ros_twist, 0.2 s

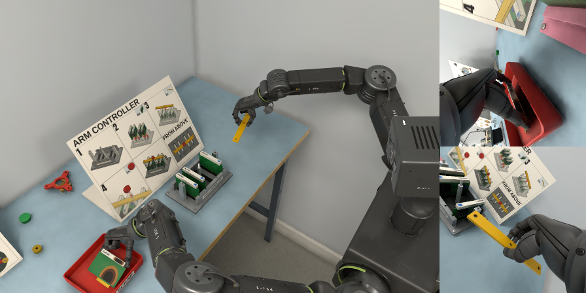R 607 -218 1003, 0 0 -100, 96 29 0, 15, tips 13 24 104, 20 52 105, 5 52 105, -9 36 47, -17 33 44. L 652 354 883, -6 60 -80, -100 -10 0, 57, tips 12 8 104, 13 -86 105, 6 -38 53, -8 -36 47, -18 -35 42. Base. Camera 119 593 1818, 42 -58 -70, -81 -59 1

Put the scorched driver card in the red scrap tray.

right_twist: {linear: {x: 0.000, y: 0.000, z: 0.000}, angular: {x: 0.00, y: 0.00, z: 0.00}}
right_gripper: {position: 0.001}
right_thumb: {thumb_x: 0.000, thumb_y: 0.000, thumb_z: 0.000}
right_index: {index_x: 0.000, index_y: 0.000, index_z: 0.000}
right_middle: {middle_x: 0.000, middle_y: 0.000, middle_z: 0.000}
right_ring: {ring_x: 0.000, ring_y: 0.000, ring_z: 0.000}
right_little: {little_x: 0.000, little_y: 0.000, little_z: 0.000}
left_twist: {linear: {x: 0.000, y: 0.000, z: -0.011}, angular: {x: 0.00, y: 0.00, z: 0.00}}
left_gripper: {position: 0.057}
left_thumb: {thumb_x: -0.005, thumb_y: 0.056, thumb_z: -0.010}
left_index: {index_x: 0.000, index_y: -0.056, index_z: -0.010}
left_middle: {middle_x: 0.000, middle_y: 0.000, middle_z: 0.000}
left_ring: {ring_x: 0.000, ring_y: 0.000, ring_z: 0.000}
left_little: {little_x: 0.000, little_y: 0.000, little_z: 0.000}
cmd_vel: {linear: {x: 0.000, y: 0.000}, angular: {z: 0.00}}
